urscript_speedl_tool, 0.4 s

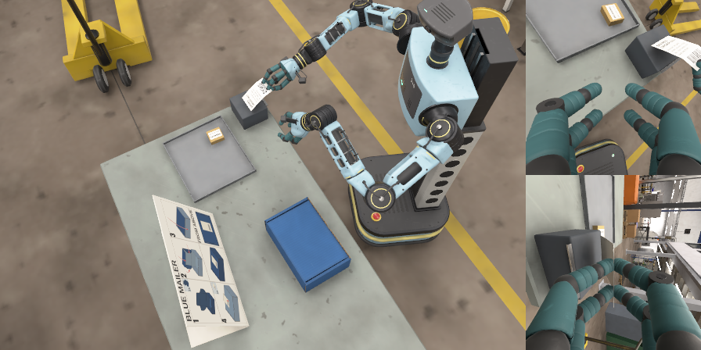R -73 1381 1164, -83 30 -46, -26 -95 -14, 0, tips 19 -5 129, 19 5 130, -19 5 130, -19 -5 130. L -9 1369 946, -54 77 35, 12 -34 93, 26, tips 18 21 131, 19 -21 131, -19 -21 131, -19 21 131. Base. Camera 1530, -6 87 49, 100 7 0

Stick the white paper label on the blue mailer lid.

speedl(in_tool([0.001, 0.000, 0.002, 0.00, 0.00, 0.00]), a=5) # right
rq_move(255) # right
set_thumb([0.000, 0.000, 0.000]) # right
set_index([0.000, 0.000, 0.000]) # right
set_middle([0.000, 0.000, 0.000]) # right
set_ring([0.000, 0.000, 0.000]) # right
speedl(in_tool([0.001, -0.002, 0.001, 0.00, 0.00, 0.00]), a=5) # left
rq_move(196) # left
set_thumb([0.000, 0.000, 0.000]) # left
set_index([0.000, 0.000, 0.000]) # left
set_middle([0.000, 0.000, 0.000]) # left
set_ring([0.000, 0.000, 0.000]) # left
set_base([0.023, 0.037, 0.434])
